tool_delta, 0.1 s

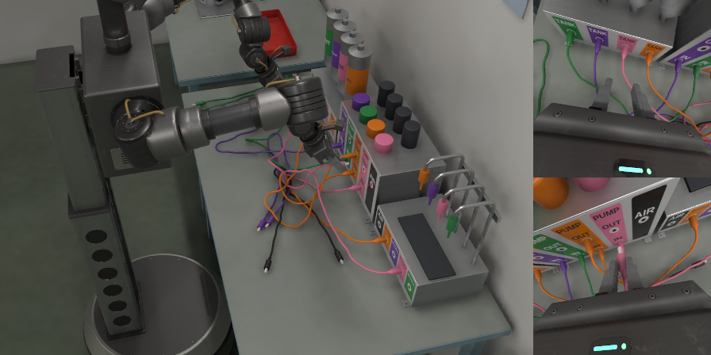R 198 1248 1322, 56 82 7, 12 0 -99, 15. L 67 1261 1672, 56 82 13, 23 0 -97, 34. Base. Camera 1420, 0 70 71, 100 1 0

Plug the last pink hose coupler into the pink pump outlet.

R509498531507501490485 L500499500 B500500500
